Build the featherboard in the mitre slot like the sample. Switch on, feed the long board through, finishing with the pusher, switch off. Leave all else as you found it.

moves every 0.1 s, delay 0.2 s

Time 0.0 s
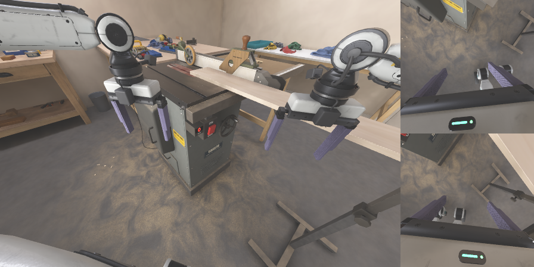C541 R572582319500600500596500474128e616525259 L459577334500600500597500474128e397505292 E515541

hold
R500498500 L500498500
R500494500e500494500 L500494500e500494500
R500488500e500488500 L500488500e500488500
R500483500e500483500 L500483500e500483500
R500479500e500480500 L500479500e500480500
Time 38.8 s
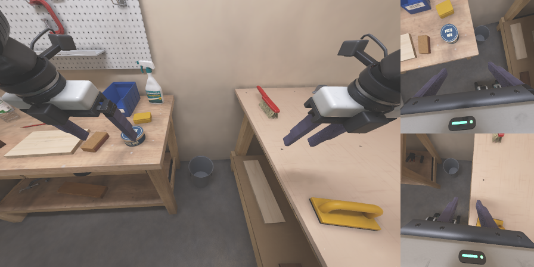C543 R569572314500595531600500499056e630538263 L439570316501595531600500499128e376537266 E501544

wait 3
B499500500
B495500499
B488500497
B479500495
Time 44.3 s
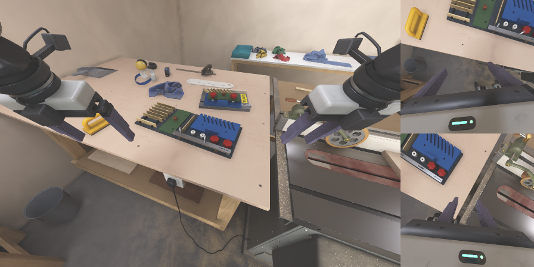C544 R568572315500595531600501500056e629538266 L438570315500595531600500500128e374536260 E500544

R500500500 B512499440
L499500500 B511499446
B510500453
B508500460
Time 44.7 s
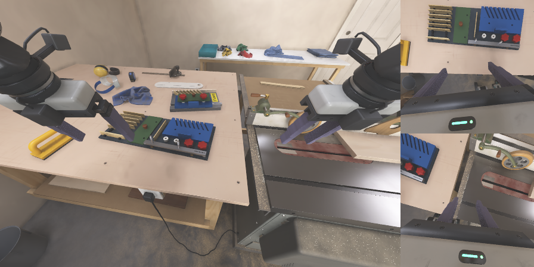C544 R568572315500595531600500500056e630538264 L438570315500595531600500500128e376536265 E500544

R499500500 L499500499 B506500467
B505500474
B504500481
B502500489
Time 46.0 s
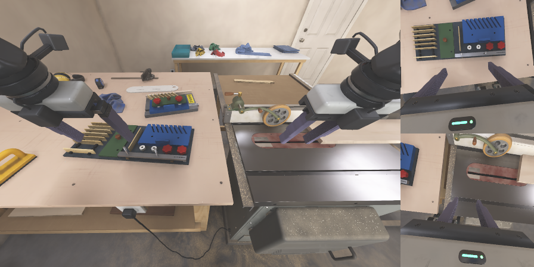C544 R568572315500595531600500500056e630538264 L437570315500595531600500500128e375537264 E500544

R458517522495501500500e469492537 L456515525500501500500
R454518524495501500500 L453516526500501500460
R453519524495502501500 L452517527501501500460
R453520524495502501500 L452518528501501500460
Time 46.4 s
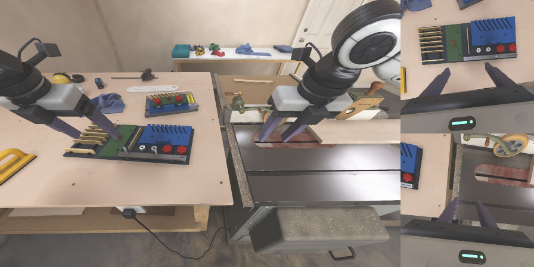C544 R556576321500597525600500499056e619536278 L426575322501595530600500499109e371539256 E500544

R453520524495501501460 L452517527501501501460
R452519524495501501478 L452516527501501501461
R452519525495501501500 L452516528
R453519525495501501500 L452517528500502500500
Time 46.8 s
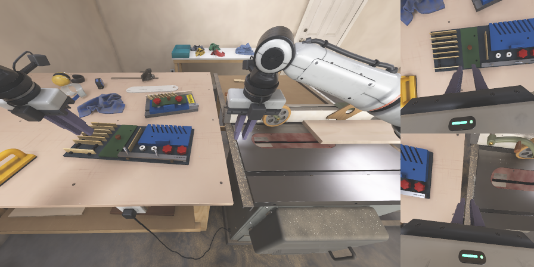C544 R533586332501599515600500496016e600539294 L402583335501595531600499497019e369542250 E500544

R453519525495502501500 L453517528
R454519524496502501500 L453517528501501501500
R457518522496501501500 L453517528501501501500e509500520
R466514517497501501500e453499501 L454516528501501501500e513499525
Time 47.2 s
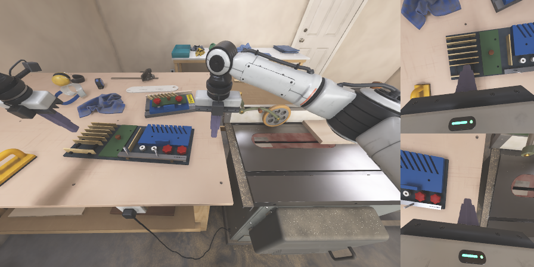C544 R515594342501600507600500494000e576541302 L383590345503595530600499495000e370544254 E500544

R476509513498501501500 L457514527501501501500
R488504507 L467511521
L478507515
L489503509501500501500
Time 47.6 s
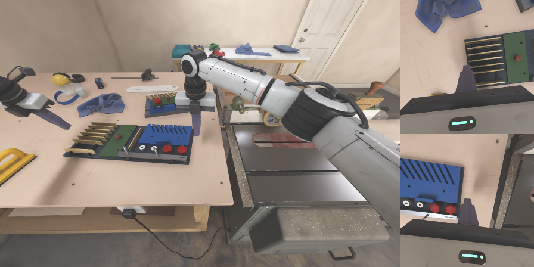C544 R498601350501600500600499492000e555541302 L360598358503595530600499493000e376545266 E500544

hold
hold
hold
hold
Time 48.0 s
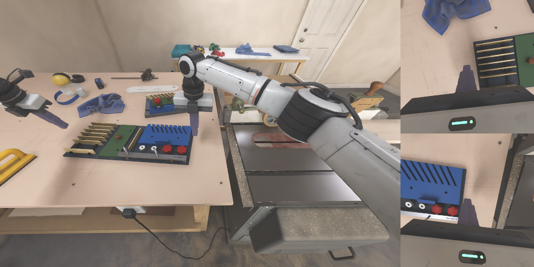C544 R497601351500600500600500492000e554542302 L354600362503595530600500492000e381544273 E500544

hold
hold
R502511498 L504508498
R505522495 L507517496
R505526495 L508522495
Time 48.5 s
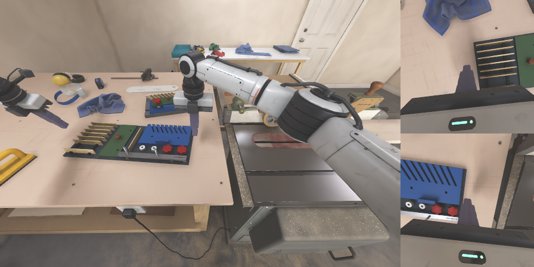C544 R497601351500600500600500492000e554542302 L354600362502595531600500492000e381544272 E500544

R503523497 L507521496
R500521498 L505519497
R498519499 L503517499
R495512501 L503514500
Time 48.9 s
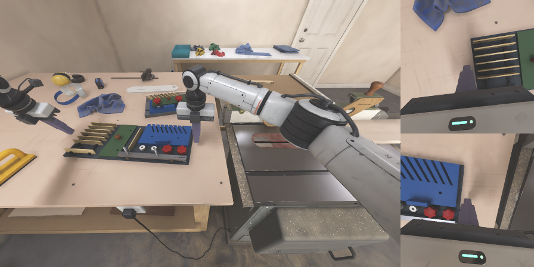C544 R498610349500600500600500492000e557548302 L357608361502595531600500492000e378548268 E500544

R492505501 L504511500
R491501501 L506506500
R491500500 L507503499
R494500500 L508500499
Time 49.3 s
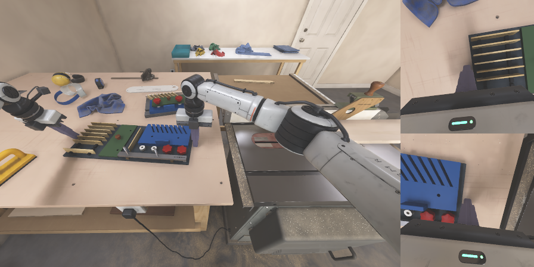C544 R497616349500600500600500492000e555550302 L358615360502595531600500492000e378551267 E500544

L508500499
R495500500500499501500
L508500500
hold
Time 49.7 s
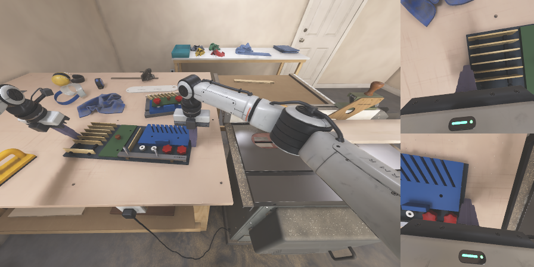C544 R495617349501600500600499491000e553550302 L360616360501595531600501493000e377551265 E500544

hold
R495498500 L508499500
R495496500 L508498500
R495493500 L508496500
R495490500 L509494500
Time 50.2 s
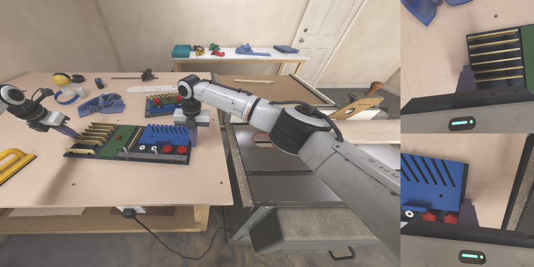C544 R495617349502600499600498492000e552550302 L361616360500595531600502493000e377551265 E500544

R497489499 L510492500
R500489497 L513492500
R504491496e514495502 L518493498
R508493495 L522495496
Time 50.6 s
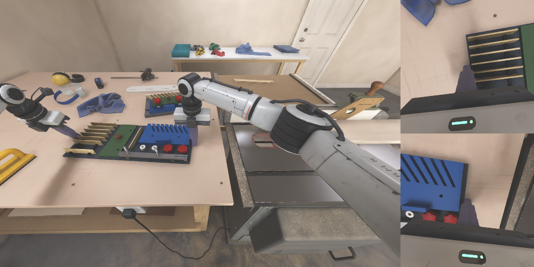C544 R496616349502600499600498492000e553549301 L361615359500595530600502493000e377551264 E500544

R513494494 L526495495
R517494493 L530495494
R521494493500499502500 L534495493
R523494492 L536495492501500497500
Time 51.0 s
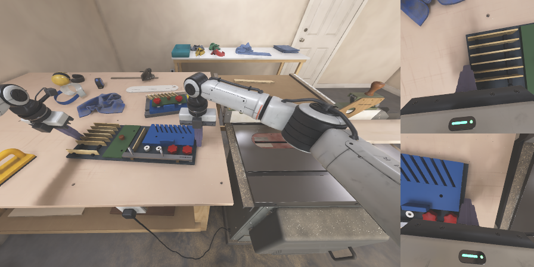C544 R502615347502600499600498492000e561549302 L367615357500595530600502493000e375551261 E500544

R524493491 L537495491
R524493491501499503500 L537495491e496495493
R525494492e533496494 L538495491
R525494492500499503500e530497493 L538495491500500498500
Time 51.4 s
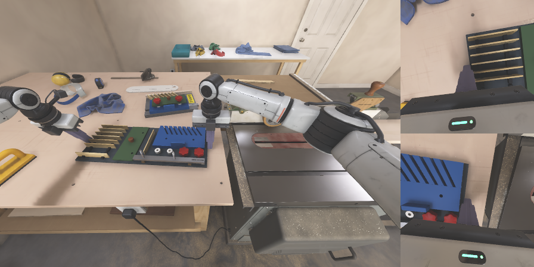C544 R513615345503600499600497493000e574551301 L378615354500595530600502494000e373551257 E500544

R525493492e530498491 L537495490
R525494492500499502500 L538495490
R525494492 L538496490
R525493492 L537496491501500497500
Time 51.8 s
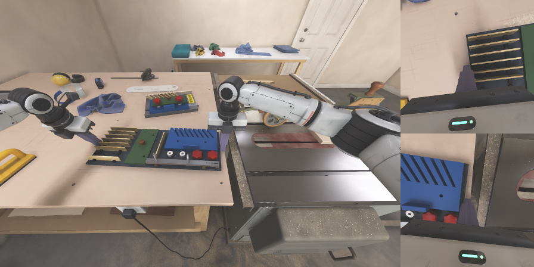C544 R528615341502600499600498493000e588550298 L392614349500595530600502495000e372550256 E500544

R525493492501499503500 L537496491
R525494492 L538495490
R525494492500499502500 L538495490
R525494492 L537496490
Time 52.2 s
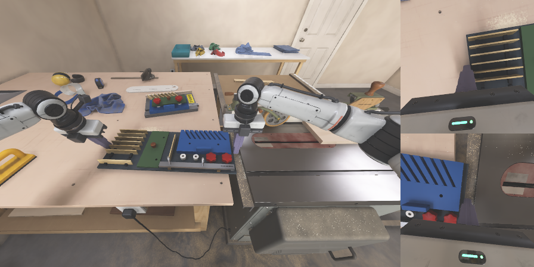C544 R541615338502600500600498494000e600551293 L406614344500595530600502496000e372551256 E500544

R525494492 L537496491501500498500
R525494492501499502500 L538495490
R525494493 L538495490
R525494493500499503500 L537496490
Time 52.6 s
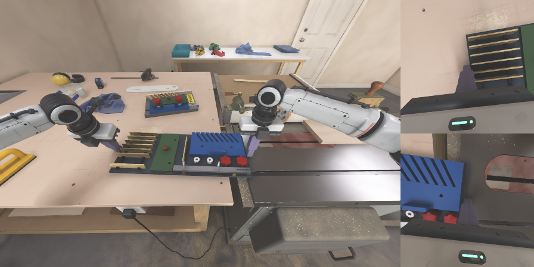C544 R554615334502600499600498495000e610551286 L419614340499595530600502496000e374552259 E500544

R525494492500498503500e520495481 L537496490
R525494492e519493481 L537496490500500497500
R525494492 L537495490e511501516
R525494493501499502500 L537495490
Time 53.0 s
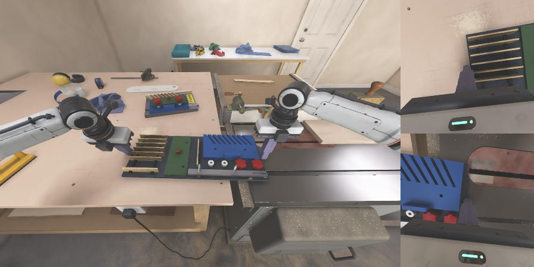C544 R567615331502600499600498496000e619550278 L432614336499595531600502497000e377554264 E500544

R525494493 L537495490
R525494492 L537496490501500498500
R525494492 L537496490
R525495493501499502500 L537496490
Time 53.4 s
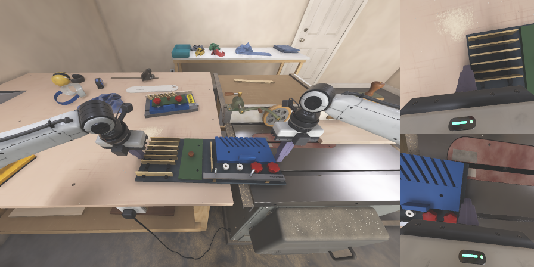C544 R581615328502600499600498497000e626548269 L445614331499595530600502498000e382556271 E500544

R525495493 L537496490
R524494493 L537496490
R525494493500499502500 L537495489501500497500e521502518
R525494493 L537495489e523501518
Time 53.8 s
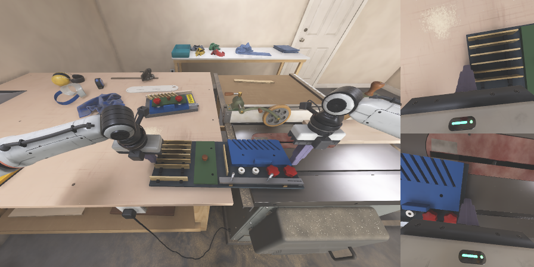C544 R594615324502600500600498498000e632547260 L459614327498595531600502499000e390558279 E500544

R524495492 L537495490
R524495493501499503500 L537496490
R524494493501498503500 L536496490500500497500
R524494493 L537495490
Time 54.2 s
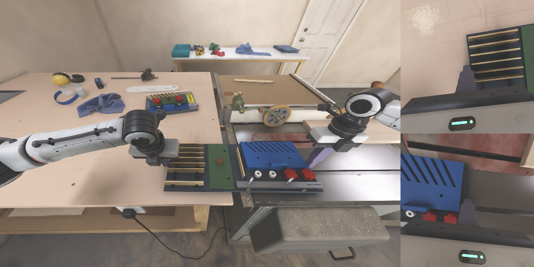C544 R607614321502600499600498498000e635546252 L472614322498595531600502500000e400560287 E500544

R525495493 L537495490
R525495493 L537495490
R524494493501499502500 L536496489501500497500
R523494493 L535496489e529493511
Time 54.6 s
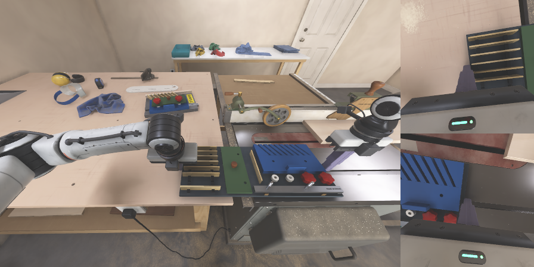C544 R620614318502600499600498499000e638545245 L485614318498595530600502500000e412562293 E500544

R521495494 L533496490e526485511
R518495495500499502500 L530495492e524490508
R514495496 L526495493e522497505
R510494497 L522495495501500497500
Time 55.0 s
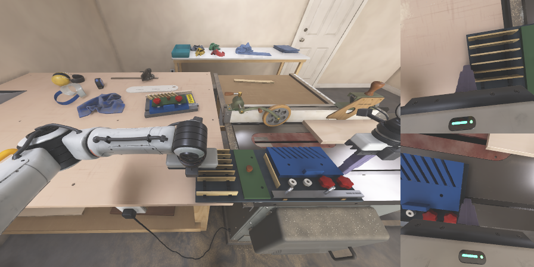C544 R632614315502600500600498500000e639544240 L496614314498595530600502501000e425560298 E500544

R505496498501499502500 L518497496
R502498499 L514498497
R498500500 L510499498
R495501501 L507500499
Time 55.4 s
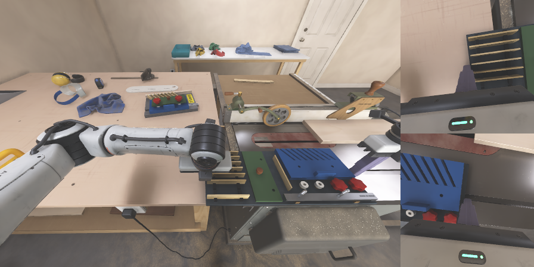C544 R640614313502600499600498501000e639543238 L505614312497595530600502502000e432559299 E500544

R494501501 L506500500
R494501501 L506500500
hold
hold
